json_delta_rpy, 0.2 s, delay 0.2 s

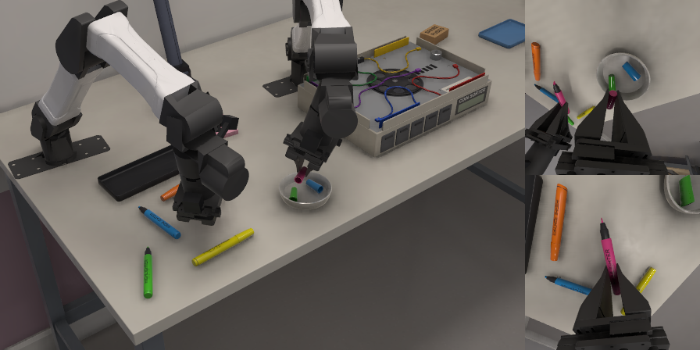R 410 -117 47, -18 17 -97, 69 72 0, 14. L 433 57 63, -9 -32 -94, 76 59 -28, 13. Camera 1299 -520 822, -70 39 -60, 50 86 -2

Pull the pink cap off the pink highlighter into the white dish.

{"right": {"grip": 0.05}, "left": {"position": {"x": 2.4, "y": -0.7, "z": -0.4}, "rotation": {"roll": -0.2, "pitch": -0.6, "yaw": -0.1}, "grip": 0.04}}
